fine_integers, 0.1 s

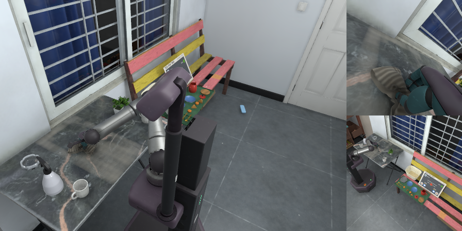R 556 10 757, 15 -7 -99, 89 -43 16, 0, tips 23 41 122, 19 61 125, 3 49 126, -12 47 122, -27 49 109. Base. Camera -285 655 1771, 33 -71 -62, -88 -47 7
55557,1024,75676,25419,15893,1269,0,2319,4058,12208,1854,6105,12458,317,4880,12616,-1246,4733,12182,-2749,4941,10943,0,0,0

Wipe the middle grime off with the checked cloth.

55298,-6850,75405,26622,13864,1066,0,1978,6738,10764,1982,4402,11819,509,3667,11936,-1247,4732,12184,-2754,4988,10942,6,-10,-3
